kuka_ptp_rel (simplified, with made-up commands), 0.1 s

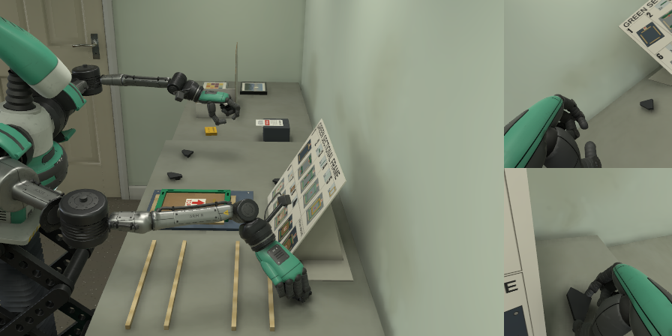R joints 87 33 -80 52 48 -63 81, 744 -321 20, 20 17 -97, 65 -76 0, 23, tips 15 19 124, 15 70 125, 7 44 70, -10 40 62, -21 40 56. L joints 73 93 -63 109 69 -30 25, 571 417 162, 46 -4 -89, -88 7 -46, 10, tips 18 -29 106, 18 -65 108, 6 -44 74, -10 -41 66, -21 -39 60. Torso joints 231. Base. Camera 638 -1286 760, 0 91 -41, 100 0 2

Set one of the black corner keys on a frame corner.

R: GRIP(8.6)
L: GRIP(10.5)
